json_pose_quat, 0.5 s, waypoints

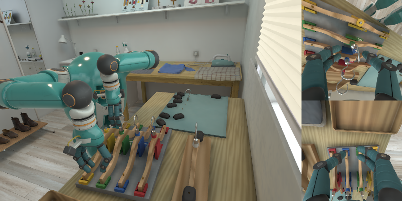R 569 -345 174, -1 1 -100, -88 -47 0, 27, tips 0 -22 146, 12 21 147, -12 22 147. L 422 -149 202, -9 10 -99, -68 72 14, 52, tips 0 35 145, 12 -34 146, -12 -34 146. Base. Camera 1004 -512 563, -66 63 -40, 71 70 -7
{"right": {"position": [0.569, -0.345, 0.174], "rotation": [0.002, -0.858, 0.513, 0.004], "gripper": 0.027, "thumb": [0.000, -0.022, 0.146], "index": [0.012, 0.021, 0.147], "middle": [-0.012, 0.022, 0.147]}, "left": {"position": [0.422, -0.149, 0.202], "rotation": [0.025, 0.369, -0.927, -0.064], "gripper": 0.052, "thumb": [0.000, 0.035, 0.145], "index": [0.012, -0.034, 0.146], "middle": [-0.012, -0.034, 0.146]}, "base": [0.000, 0.000, 0.000]}

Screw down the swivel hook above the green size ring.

{"left": {"position": [0.448, -0.149, 0.206]}}
